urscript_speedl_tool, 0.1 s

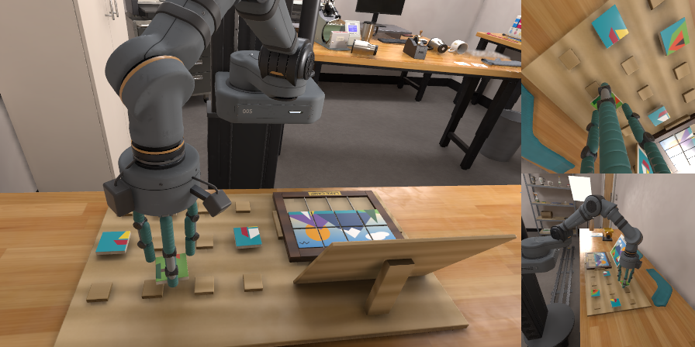R -112 419 349, 0 100 0, -28 0 96, 59. Base. Camera 483, 5 56 83, 100 -8 0

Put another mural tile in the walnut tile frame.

speedl(in_tool([-0.236, 0.043, -0.020, -0.02, -0.02, -0.77]), a=5)
rq_move(159)
set_base([0.000, 0.000, 0.00])
